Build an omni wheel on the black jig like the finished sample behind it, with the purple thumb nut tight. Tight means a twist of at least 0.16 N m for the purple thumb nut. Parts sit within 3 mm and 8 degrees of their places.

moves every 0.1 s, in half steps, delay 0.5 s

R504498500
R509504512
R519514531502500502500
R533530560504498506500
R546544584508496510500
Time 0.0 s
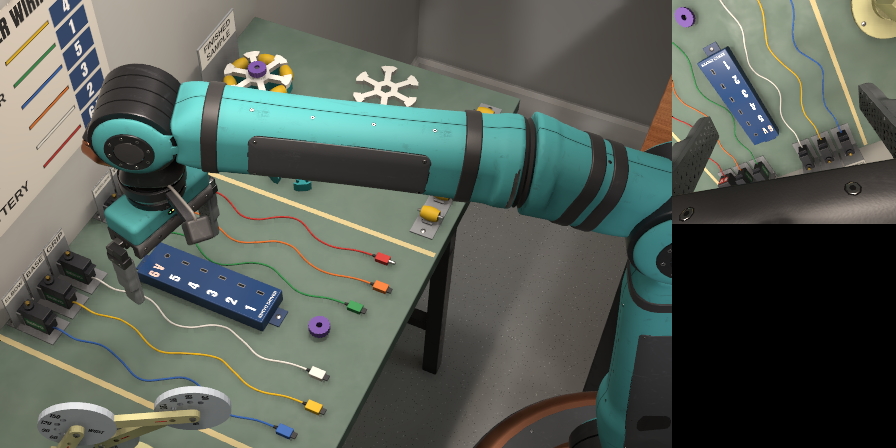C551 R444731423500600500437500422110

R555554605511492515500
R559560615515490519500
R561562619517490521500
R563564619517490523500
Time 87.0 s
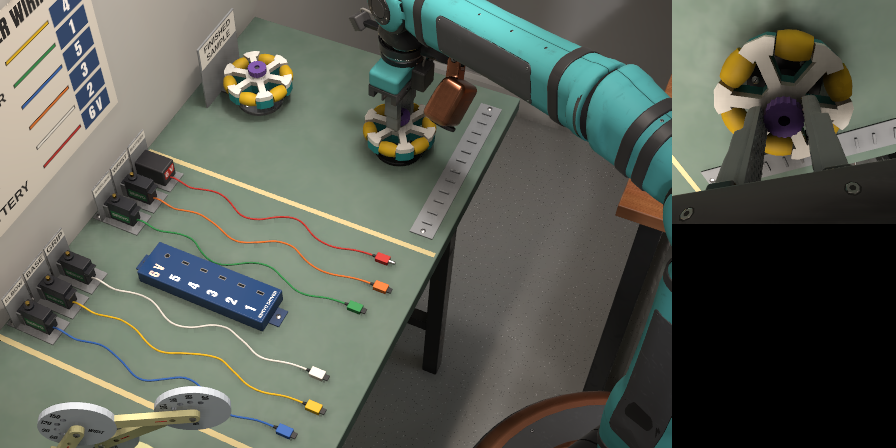C551 R513774521500600500550500587029

R500498498502356500500
R500498498500356500500
R500498498500356500500
R502498498500354500500
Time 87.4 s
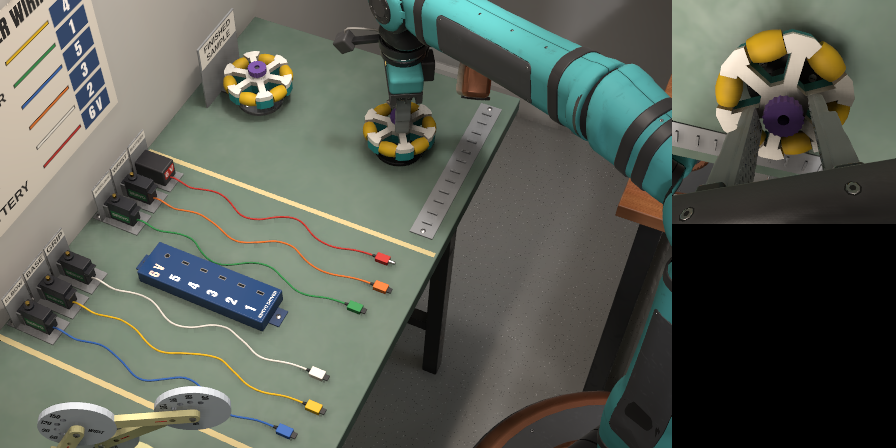C551 R513774521500600499483501599038

R502498498502354502500
R500498498502356502500
R500496498500356502500
R500496498500356500500
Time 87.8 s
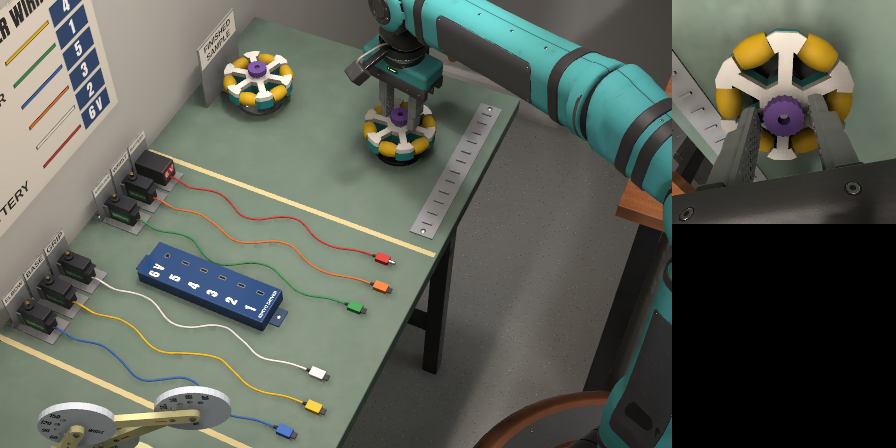C551 R513775521500600500416500554038

R502498498500356500500
R502498498500356500500
R502498498500356502500
R500498498500356502500
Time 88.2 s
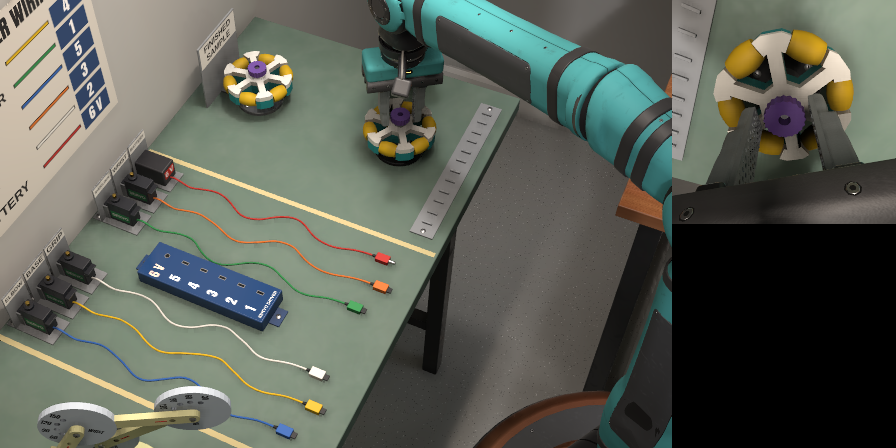C551 R513775521500600500404500474038

R500498498500356502500
R500498498500356500500
R502498498500356500500
R502498498500354500500
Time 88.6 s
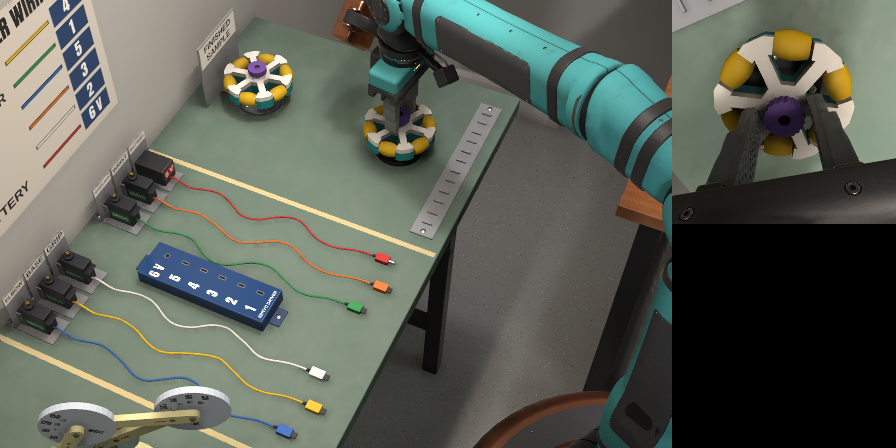C551 R513775521501600500454500411038

R502498498500354500500
R500496498500356500500
R500496498500356500500
R500498498500364500500
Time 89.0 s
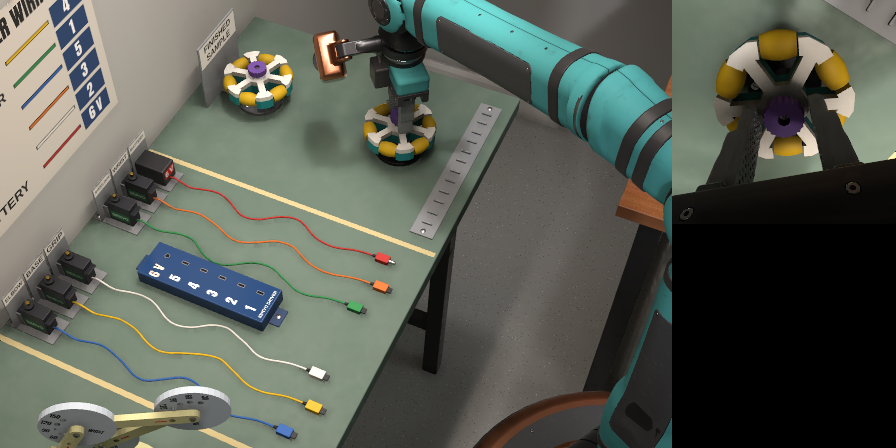C551 R513775521500600500535500406038

R502498498500402498500
R502498498500446498500
hold
hold
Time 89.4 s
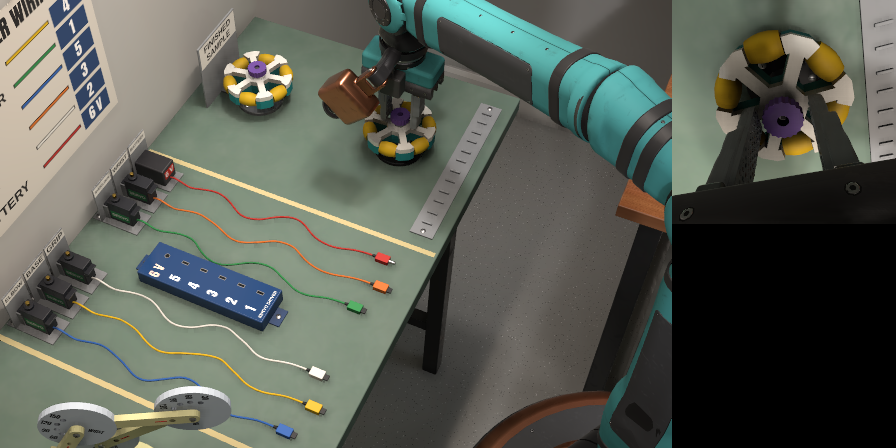C551 R513775521500600500593500463038

hold
hold
R500498498500520500481
R500498498500544500500
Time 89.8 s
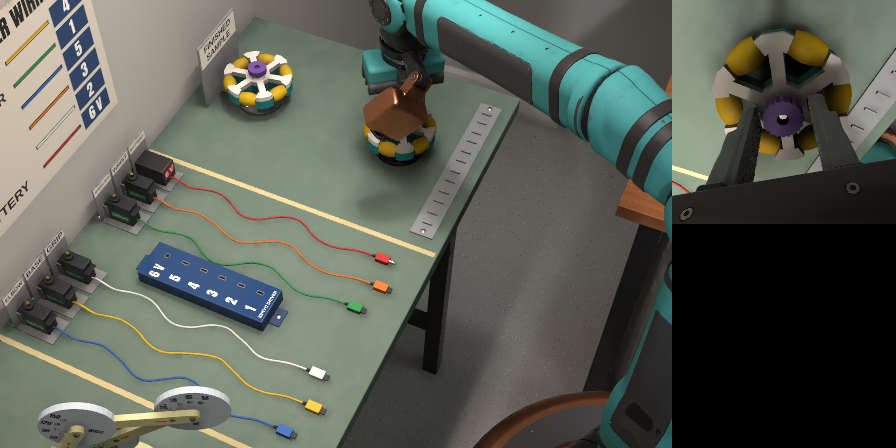C551 R513775521500600500597500524038

R500498500500582500500
R502498500500612500500
R502498500500632500500
R502498500500642500500
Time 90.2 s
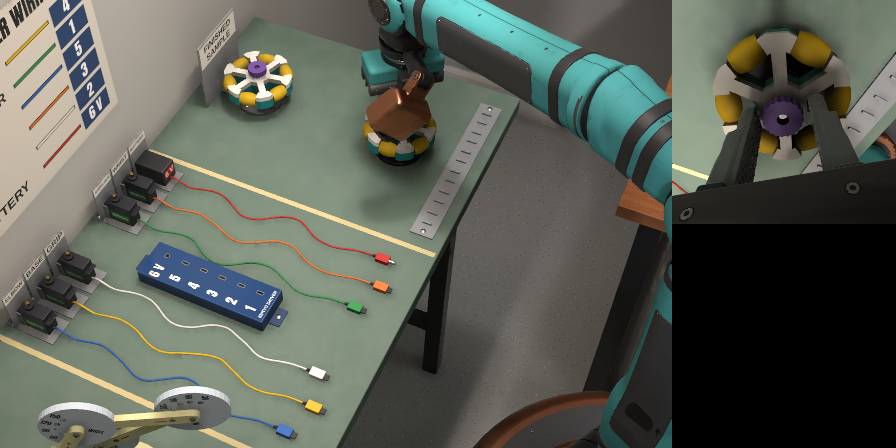C551 R513775521500600500597500526038

R502498500500644500500
R502498498500646500500
R502498498500644500500
R502498498500646500500
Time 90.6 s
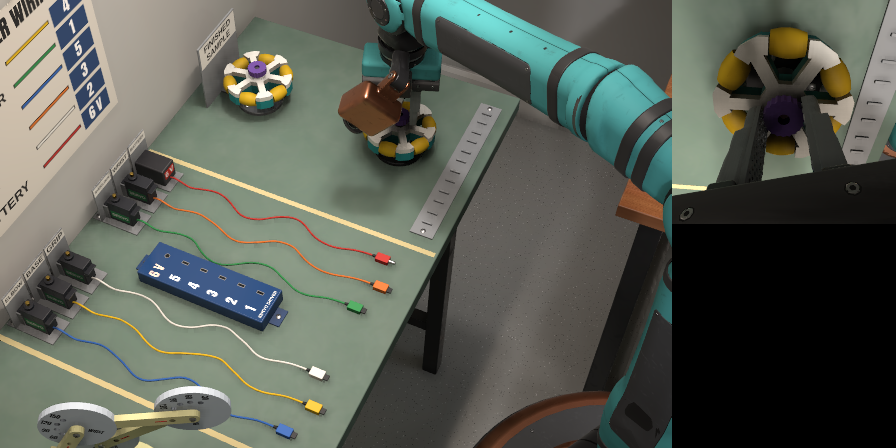C551 R513775521500600500598500479028

R502498498500644500500
R502498498500646500500
R502498498500646500500
R502498498500646500500
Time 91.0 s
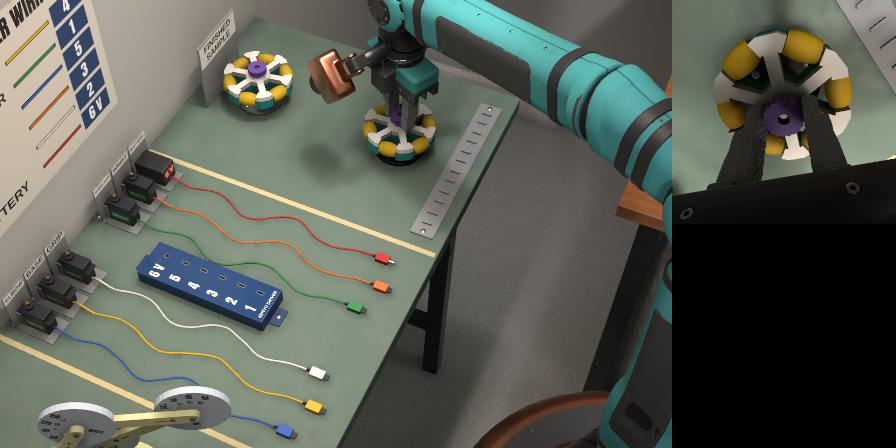C551 R513775521500600500551500414028

R502498498500644500500
R502498498500644500500
R502498498500644500500
R502498498500644500500
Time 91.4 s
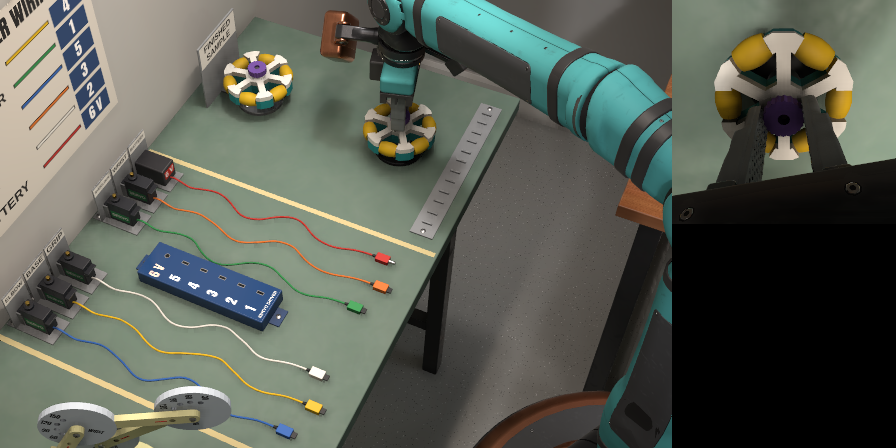C551 R513775521500600500471500404028

R502498498500644500500
R502498498500646500500
R502498498500646500500
R502498498500644500500
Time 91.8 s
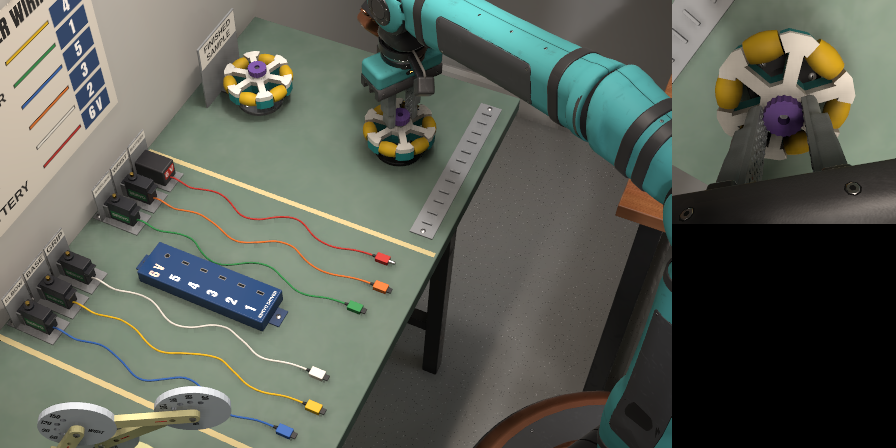C551 R513775521500600500410500457028

R502498498500644500500
R500498498500644500500
R500498498500644500500
R500498498500644500500
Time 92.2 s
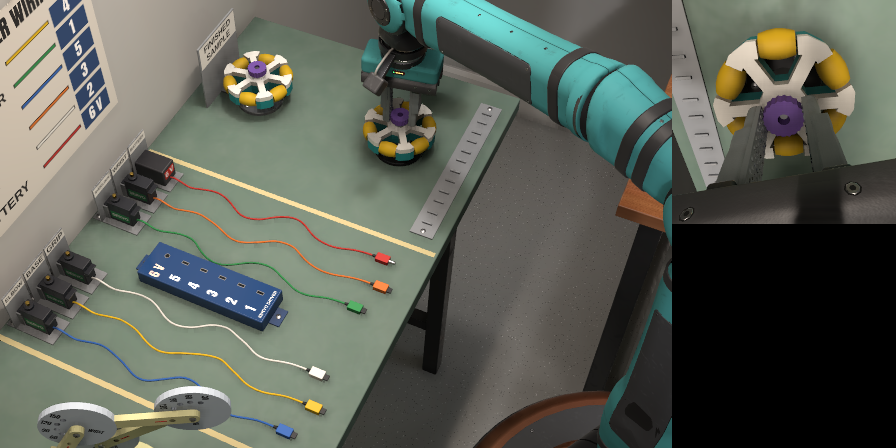C551 R513775521500600500408500538028

R500498498500644500500
R500498498500638500500
R500498498500600500500
hold
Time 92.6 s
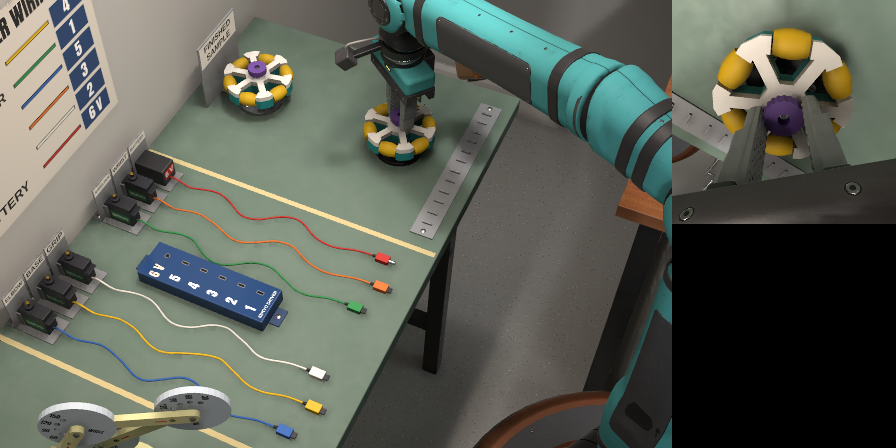C551 R513775521500600500466500594028

hold
hold
hold
hold
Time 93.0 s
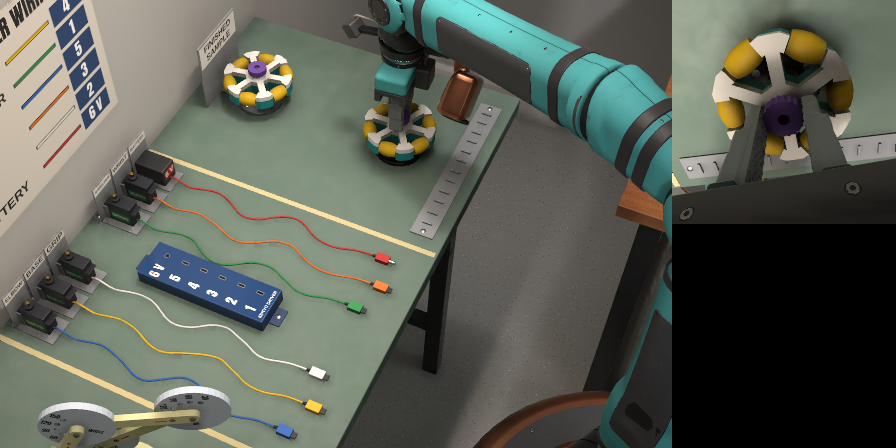C551 R513775521500600500544500590028

R500498498500482500510
R500498498500458500500
R502498498500420500500
R502498498500388500500
R502498498500368500500
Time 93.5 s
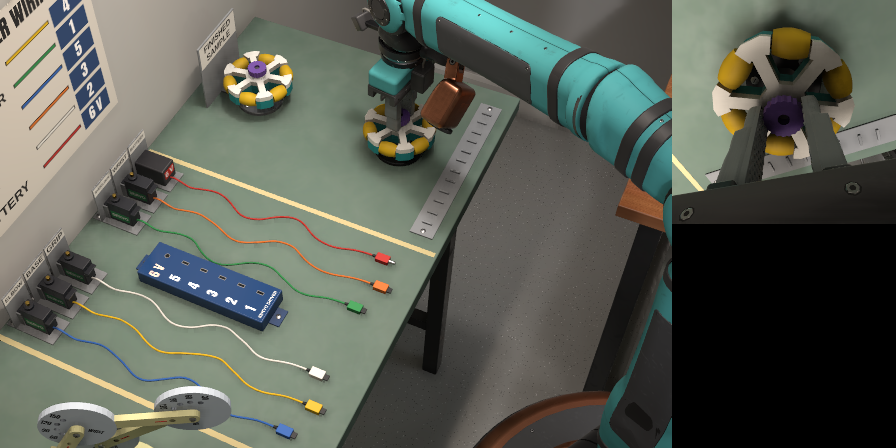C551 R513775521500600500557500582028

R500498498500358500500
R500498498500356500500
R500498498500356502500
R502498498500356502500
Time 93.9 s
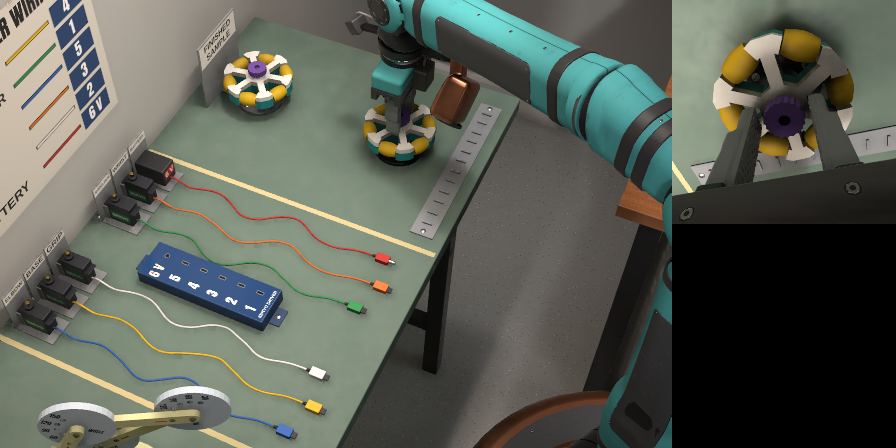C551 R513775521500600500539500592038

R502498498502356502500
R502498498502356500500
R500496498502354500500
R500496498500354500500
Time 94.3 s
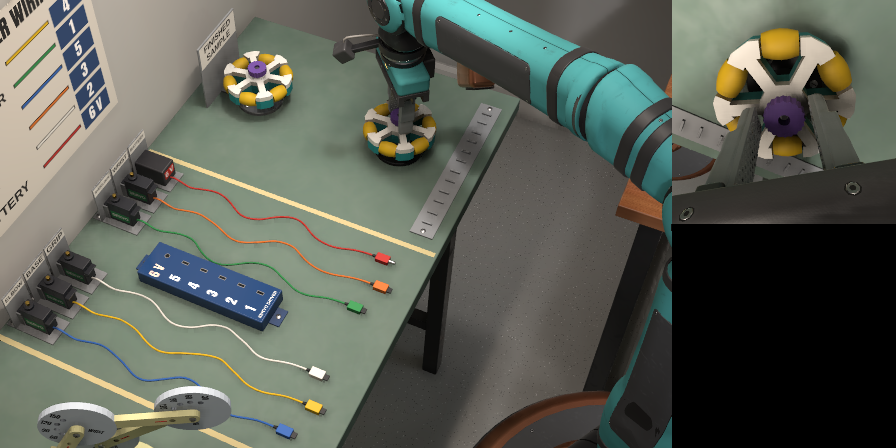C551 R513775521500600499463501593038

R500498498500356502500
R502498498500356502500
R502498498500356502500
R502498498500356500500
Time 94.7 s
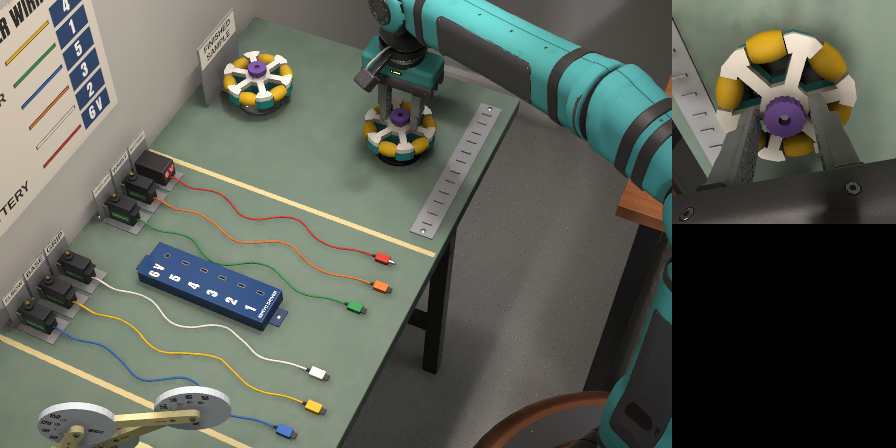C551 R513775521500600500407500535038

R500498498500356500500
R500498500500356502500
R500496500500356502500
R502496498500356502500
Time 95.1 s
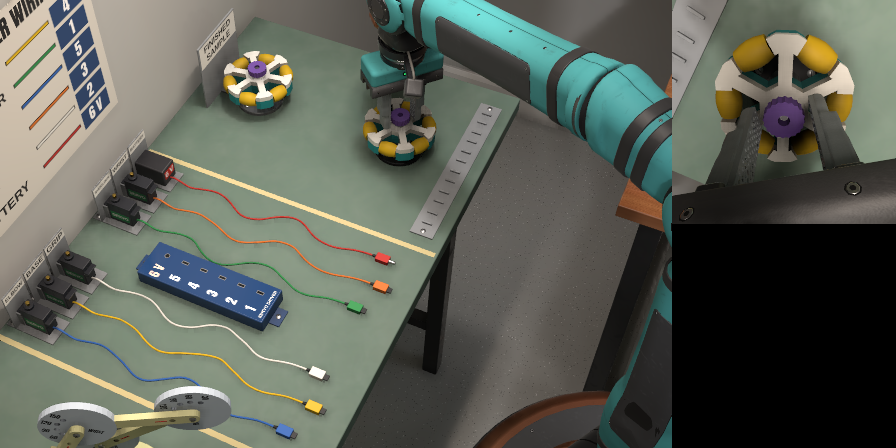C551 R513775521500600499411500455038

R502498498500356500500
R502498498500356500500
R500498498500356500500
R500498498500354500500
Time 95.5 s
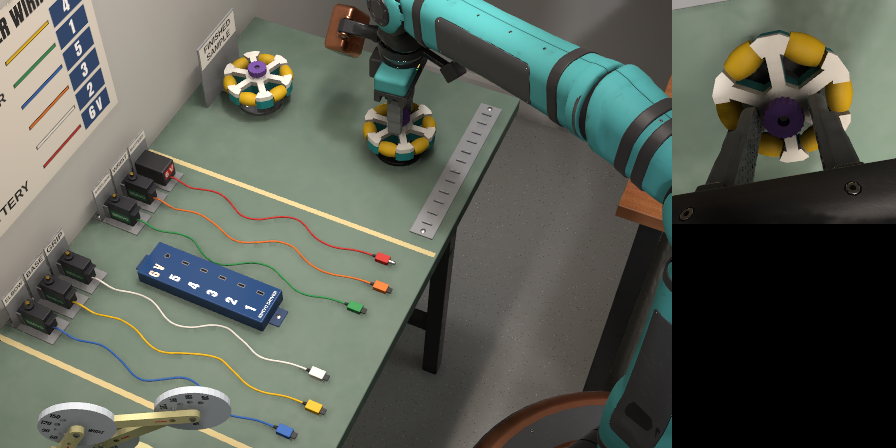C551 R513775521501600500474500404038

R500498498500354500500
R500498498500356500500
R502498498498364500500
R502498498498402500500
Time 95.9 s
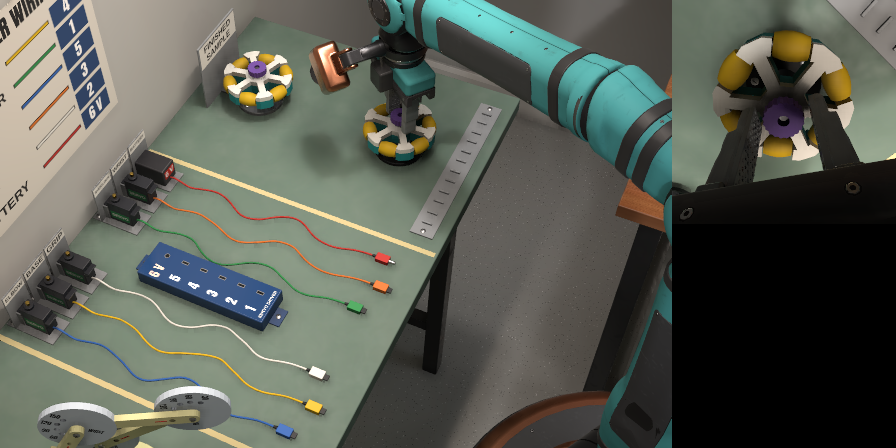C551 R513775521500600500553500415038

R502498498500446500500
R500498498
hold
hold
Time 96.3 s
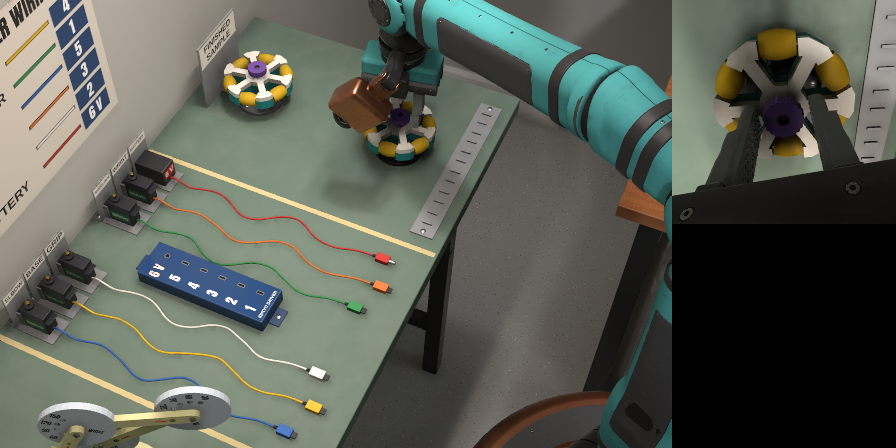C551 R513775521500600500599500483038

hold
R500498500500520500480
R500498498500544500500
R502498498500580500500
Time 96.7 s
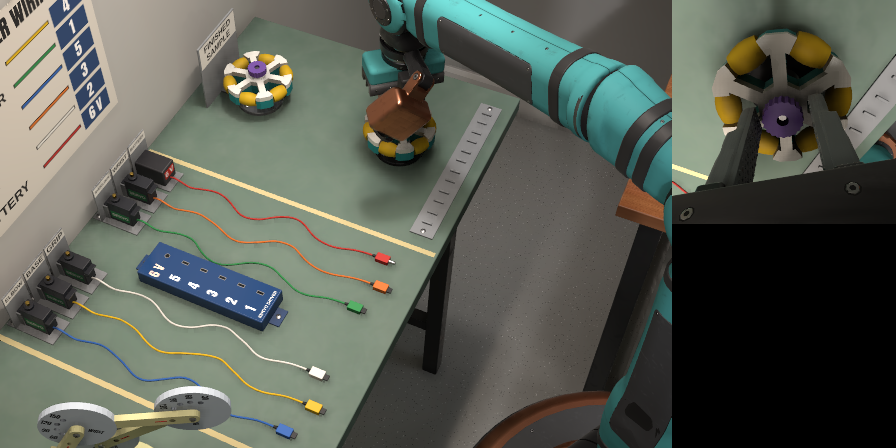C551 R513775521499600500597500526038

R502498498500612500500
R502498498500632500500
R502498498500642500500
R502498498500644500500
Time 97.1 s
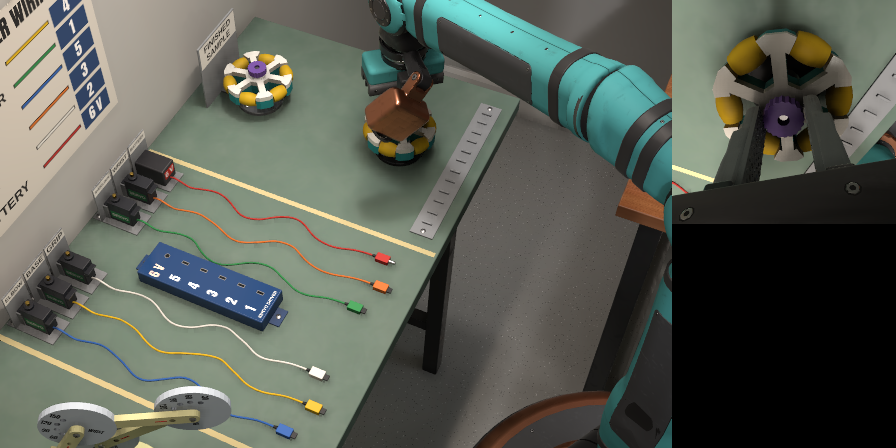C551 R513775521500600500598500521029

R502498498500644500500
R502498498500644500500
R502498498500646500500
R502498498500646500500
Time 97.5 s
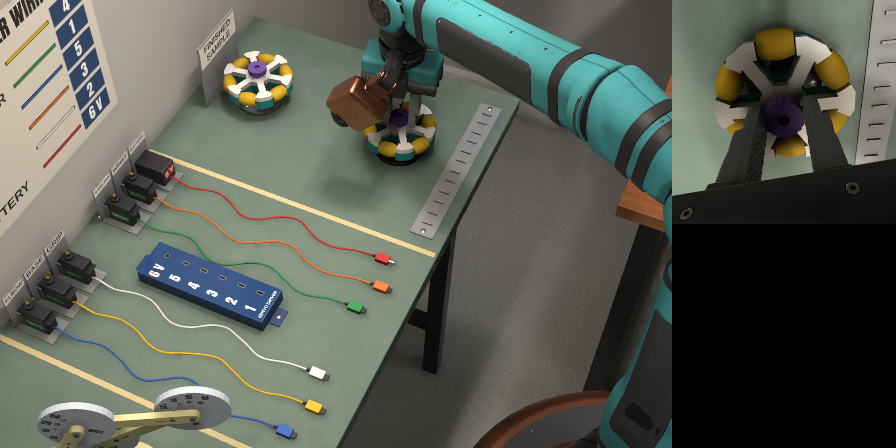C551 R513775521500600500592500460029

R502498498500644500500
R502498498500644500500
R502498498500644500500
R502498498500646500500
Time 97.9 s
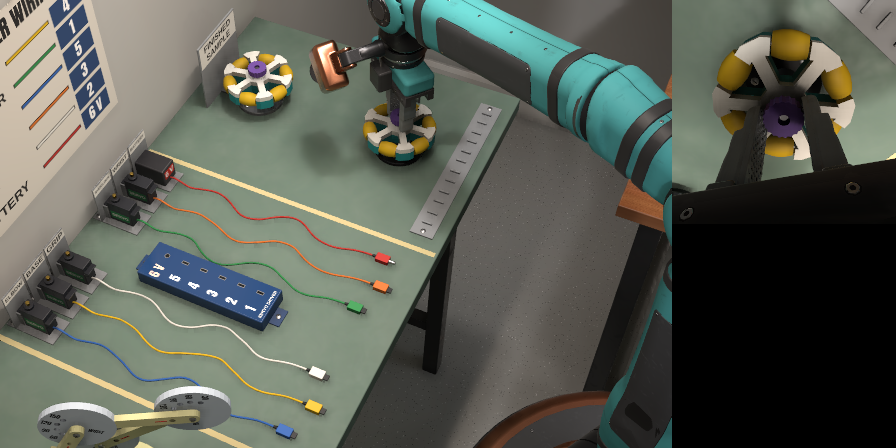C551 R513775521500600500532500405029

R502498498500644500500
R502498498500644500500
R502498498500644500500
R502498498500646500500
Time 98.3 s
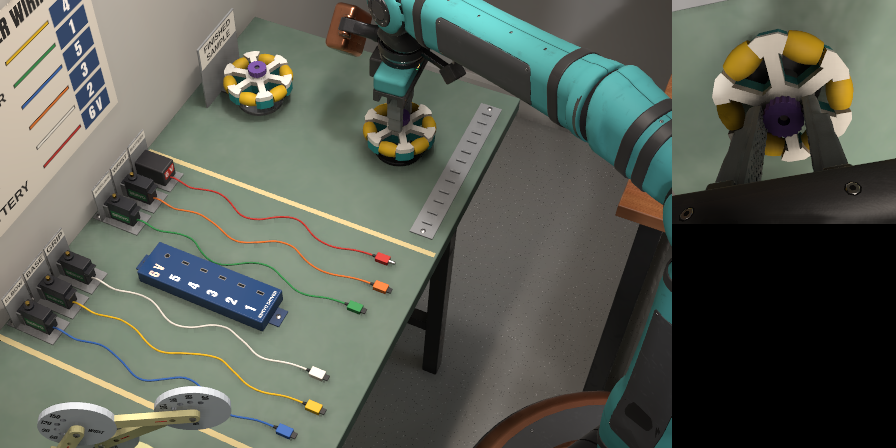C551 R513775521500600500452500412029

R502498498500646500500
R502498498500644500500
R502498498500644500500
R502498498500644500500
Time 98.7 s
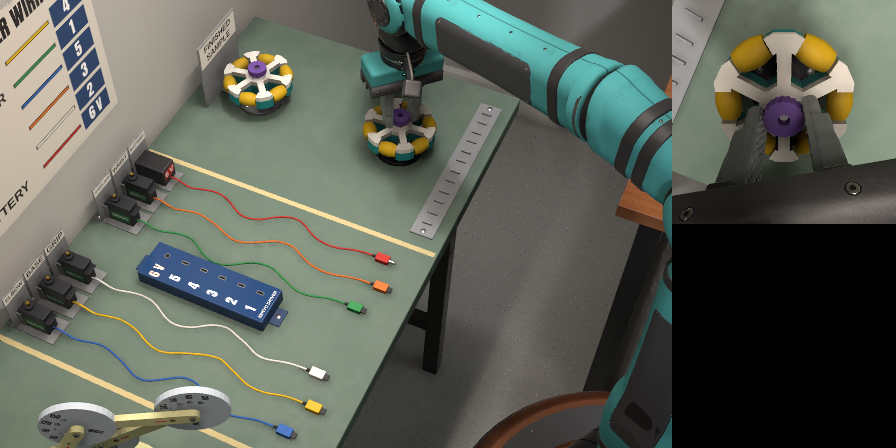C551 R513775521500600500403500477029

R502498498500644500500
R502498498500644500500
R502498498500646500500
R502498498500646500500
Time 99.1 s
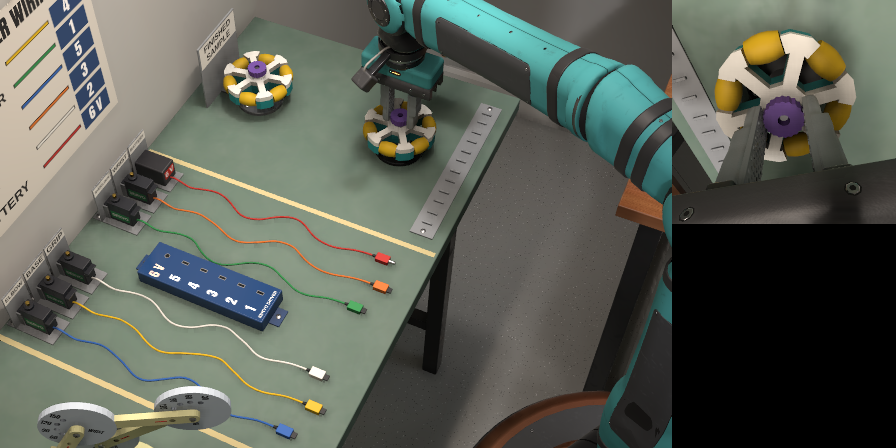C551 R513775521500600500417500556029

R502498498500638500500
R502498498500598500500
R502498498500554500500
hold
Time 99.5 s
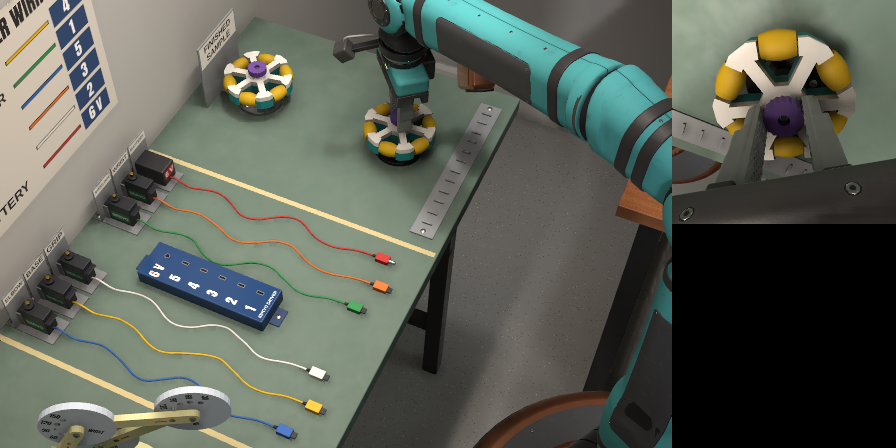C551 R513775521500600500486500599029

hold
hold
hold
R502498498500480500510
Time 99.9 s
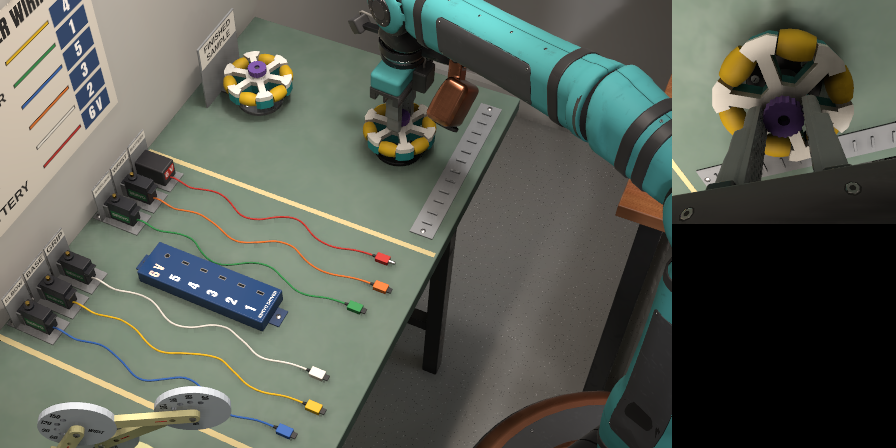C551 R513775521500600500554500584029

R502498498500456500509
R500498498500418500500
R500498498500386500500
R500498498502366500500
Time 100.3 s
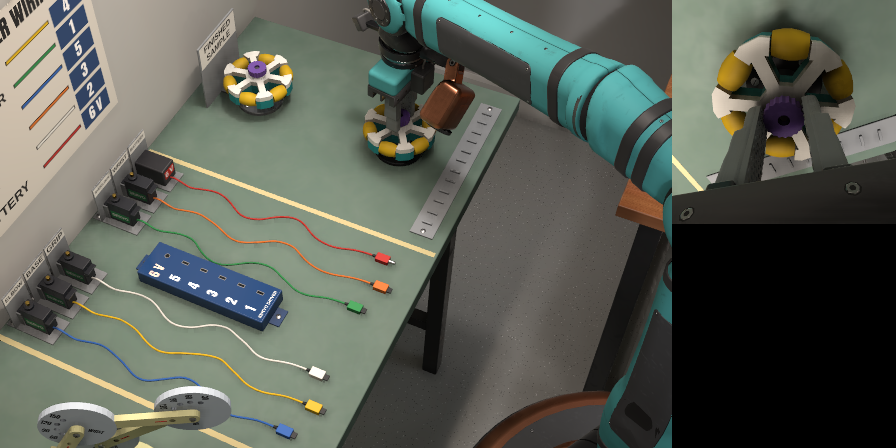C551 R513775521500600500558500581029

R500496498502358500500
R500496498502356500500
R500496498500356500500
R502498498500356500500
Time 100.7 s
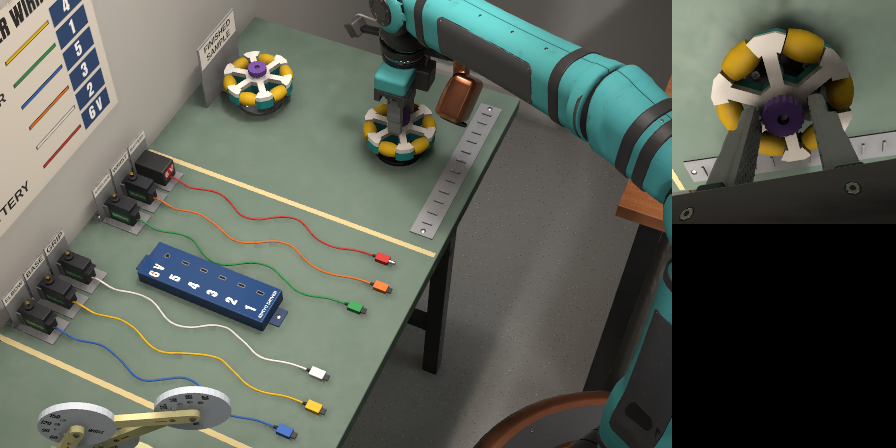C551 R513775521500600499532501595038

R502498498500356500500
R502498498502356500500
R500498498502354500500
R500498498502354502500
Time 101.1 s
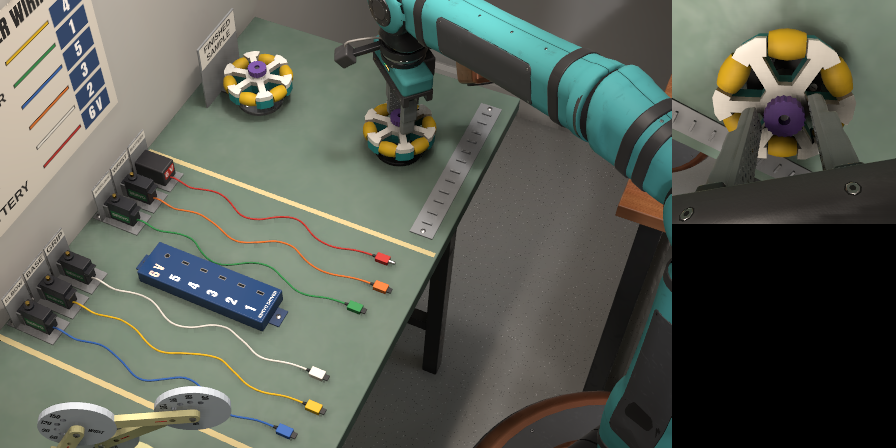C551 R513775521500600500454500589038

R500496498500354502500
R502496498500356500500
R502496498500356500500
R502498498500356500500
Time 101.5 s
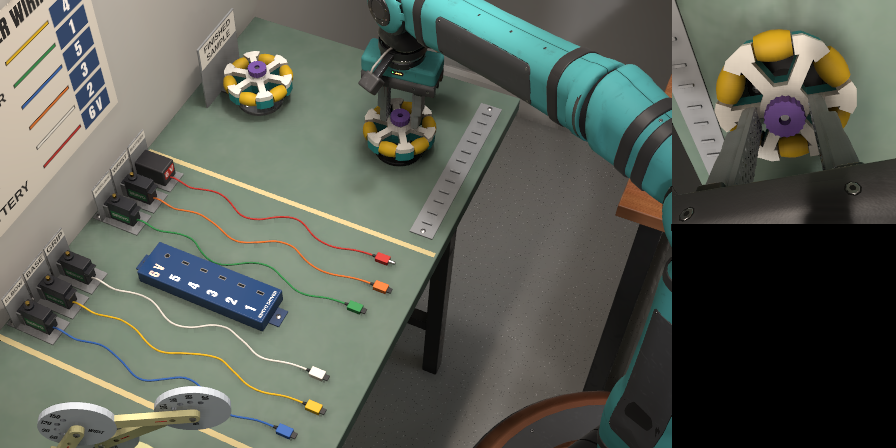C551 R513775521500600500403500526038

R500498498500356502500
R500498500500356502500
R500498500500356502500
R502498498500356500500
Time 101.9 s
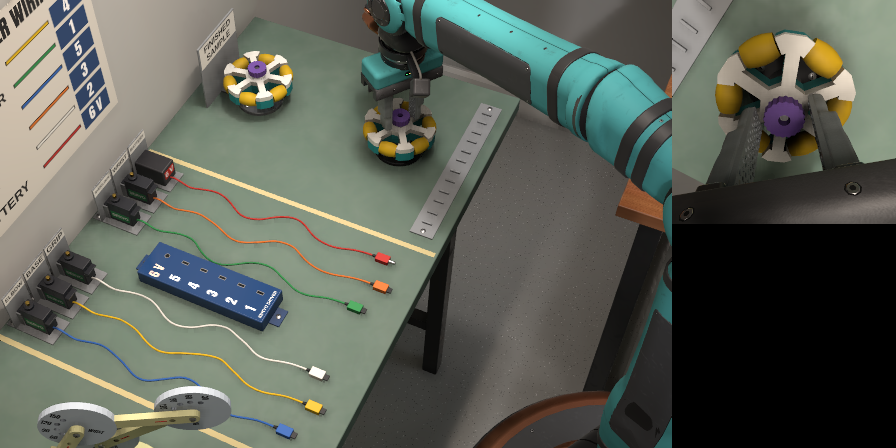C551 R513775521500600500416500445038

R502498498500356500500
R502496498500354500500
R500496498500354500500
R500496498500356500500
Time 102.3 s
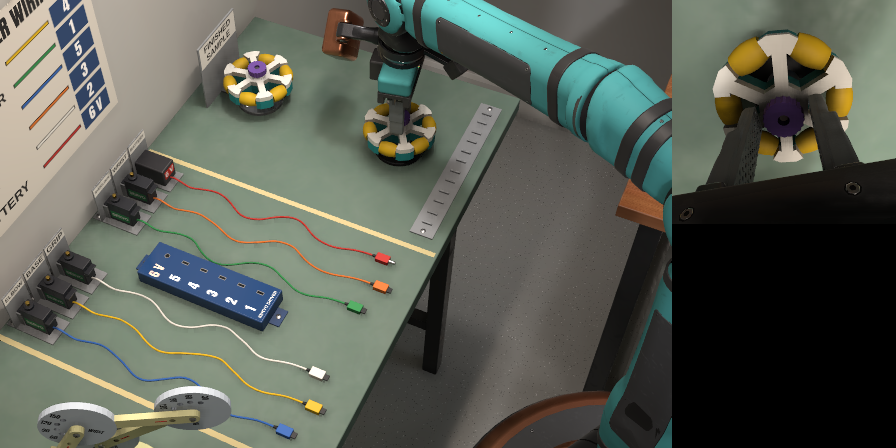C551 R513775521500600500484500401038

R500498498500356500500
R500498498498356500500
R502498498498362500500
R500498498500402500500
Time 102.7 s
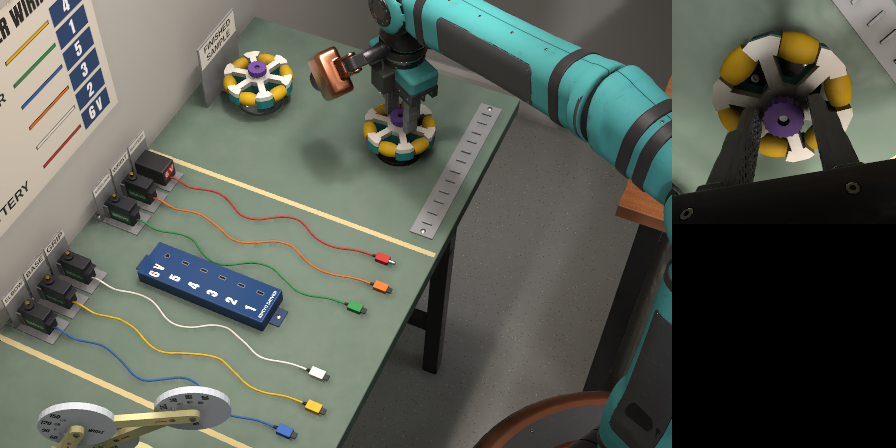C551 R513775521500600500562500422038

R502498498500446500500
hold
hold
hold
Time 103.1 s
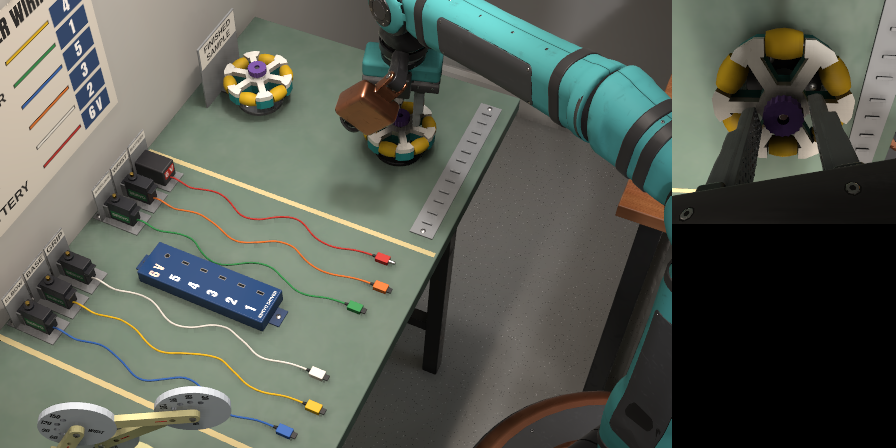C551 R513775521500600500600500494038

hold
R500498498500520500480
R500498498500544500500
R500498498500582500500
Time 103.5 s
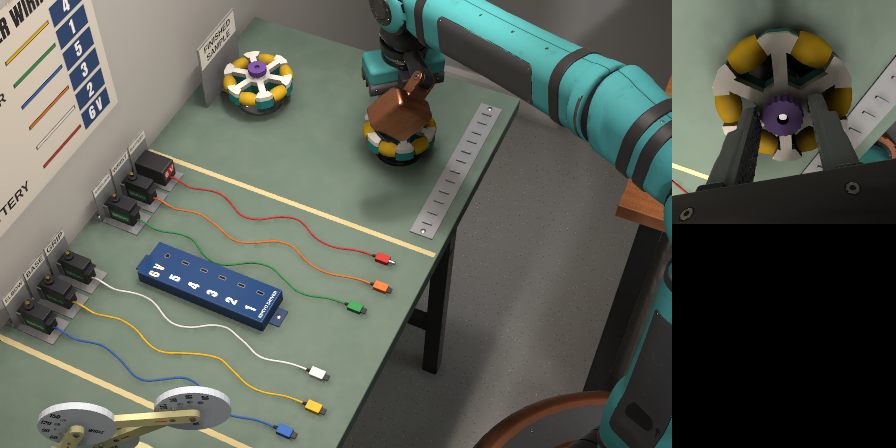C551 R513775521500600500596501527038

R502498500500612498500
R502498500500632498500
R502498500500642500500
R502498500502644500500
R502498500502646500500
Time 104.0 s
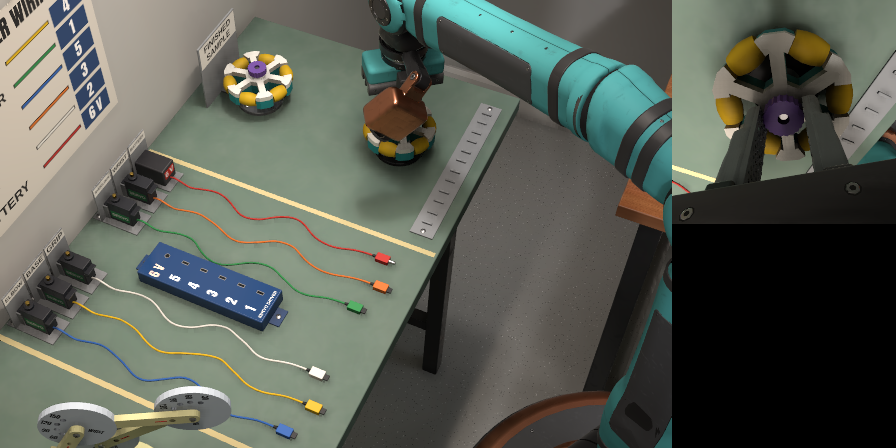C551 R513775521500600500598500518029

R502498498500644498500
R502498498500646500500
R502498498500644498500
R502498498500644498500
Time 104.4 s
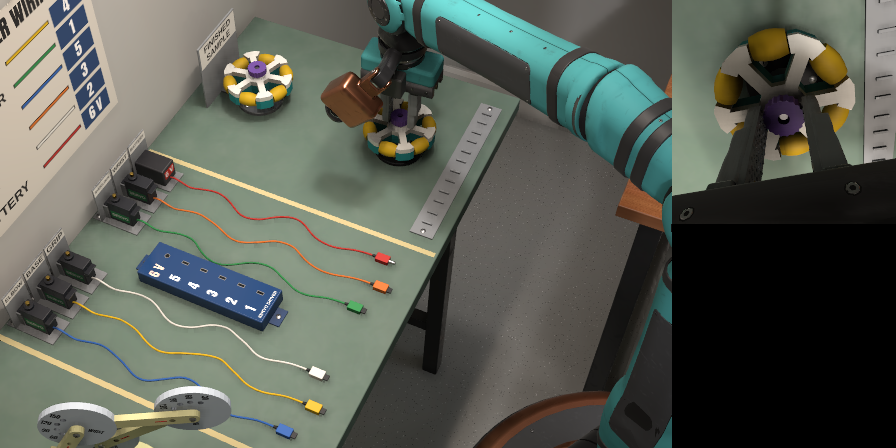C551 R513775521500600499587500451028

R502498498500644498500
R502498498500646500500
R502498498500646500500
R502498498500646500500
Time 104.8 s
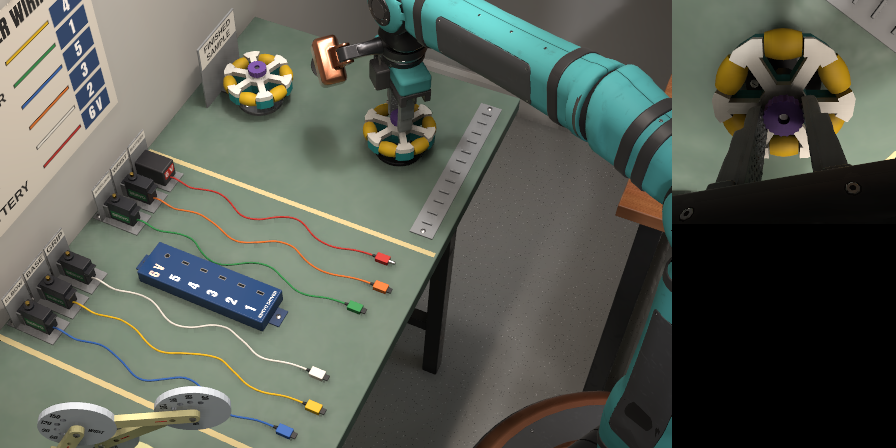C551 R513775521500600500522500403028

R502498498500644500500
R502498498500644500500
R502498498500644500500
R502498498498644500500
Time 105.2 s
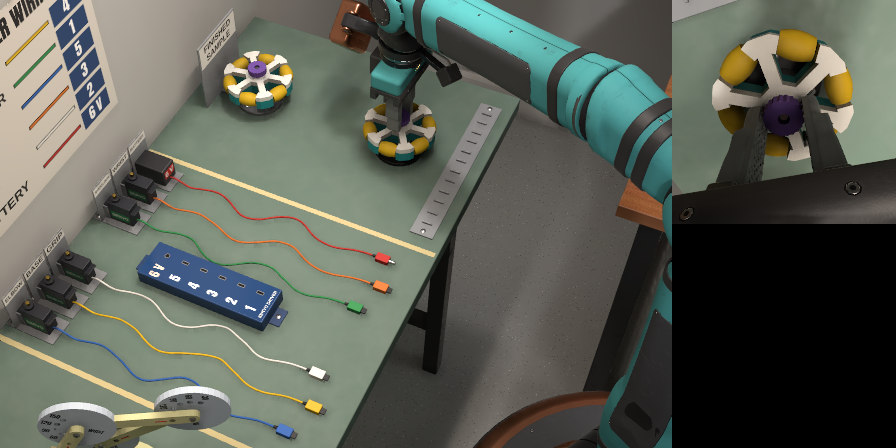C551 R513775521500600500443500418028

R502498498498646500500
R502498498498646500500
R500498498500646500500
R500498498500644500500
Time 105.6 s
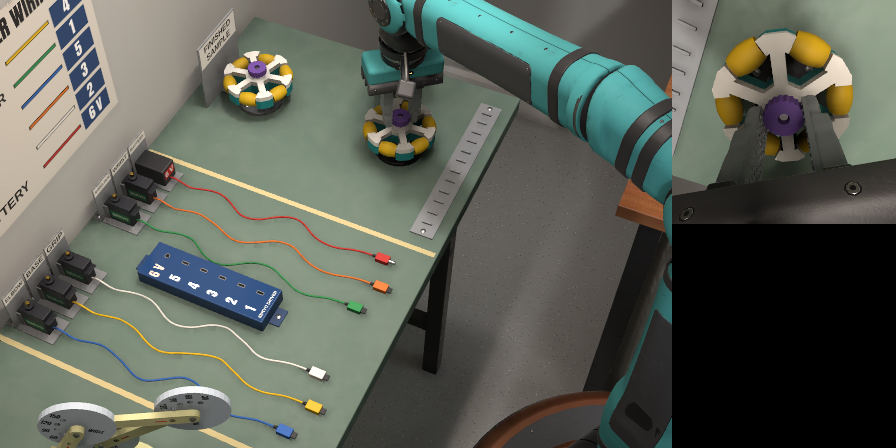C551 R513775521500600500401500487028

R500498498500644500500
R500498498500644500500
R500498498500644500500
R500498498500638500500
